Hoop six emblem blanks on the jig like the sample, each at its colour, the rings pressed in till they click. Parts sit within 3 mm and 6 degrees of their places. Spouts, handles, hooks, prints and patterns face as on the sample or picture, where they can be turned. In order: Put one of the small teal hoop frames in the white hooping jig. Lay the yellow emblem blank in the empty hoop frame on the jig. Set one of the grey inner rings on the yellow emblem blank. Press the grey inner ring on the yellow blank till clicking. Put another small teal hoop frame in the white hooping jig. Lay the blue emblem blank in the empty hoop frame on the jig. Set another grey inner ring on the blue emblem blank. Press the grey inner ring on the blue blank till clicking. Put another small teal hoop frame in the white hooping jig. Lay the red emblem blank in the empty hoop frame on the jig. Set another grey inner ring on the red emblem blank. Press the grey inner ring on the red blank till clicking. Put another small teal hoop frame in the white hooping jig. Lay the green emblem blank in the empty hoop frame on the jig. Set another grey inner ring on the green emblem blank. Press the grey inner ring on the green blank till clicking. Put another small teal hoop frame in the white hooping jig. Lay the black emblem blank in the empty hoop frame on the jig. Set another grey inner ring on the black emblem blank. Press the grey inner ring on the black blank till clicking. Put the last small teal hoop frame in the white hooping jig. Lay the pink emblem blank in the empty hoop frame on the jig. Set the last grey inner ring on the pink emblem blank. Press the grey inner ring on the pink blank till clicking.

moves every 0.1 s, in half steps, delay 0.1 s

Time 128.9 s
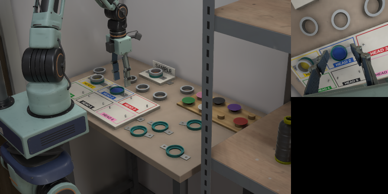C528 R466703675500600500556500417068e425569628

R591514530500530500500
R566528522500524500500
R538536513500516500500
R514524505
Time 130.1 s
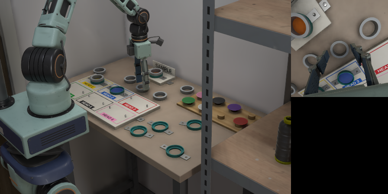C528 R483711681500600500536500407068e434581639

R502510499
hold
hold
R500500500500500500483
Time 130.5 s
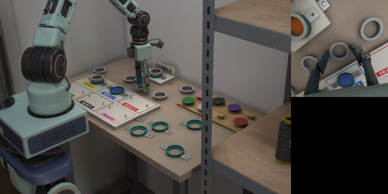C528 R484713681500600500536500407068e435583640

hold
hold
hold
hold
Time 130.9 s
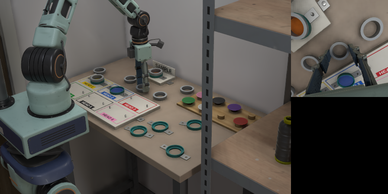C528 R484713681500600500536500407056e435583640

hold
R500496500
R498470499500504500500
R489444497500510500500
R462438487500518500500
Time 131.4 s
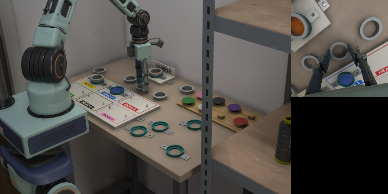C528 R484711681500600500535500406056e434581639

R430450477500528500500
R406474471498532501500
R399498469498532501500
R423522475498526501500
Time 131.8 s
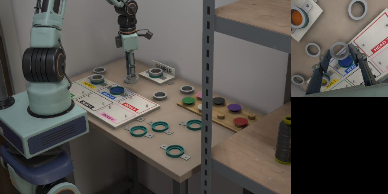C528 R470700677500600501517500401056e423571631

R452532484501518502500
R480524493501510502500
R495508497
hold
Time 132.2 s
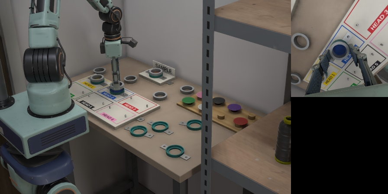C528 R458705673500600500502500400056e417570630

R500500500
hold
R498504501
R498510501
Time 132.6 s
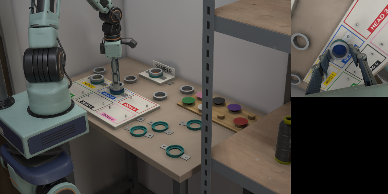C528 R458706673500600500502500400056e417570630

R500512500
R500510500
R500506500
R500504500500500500510
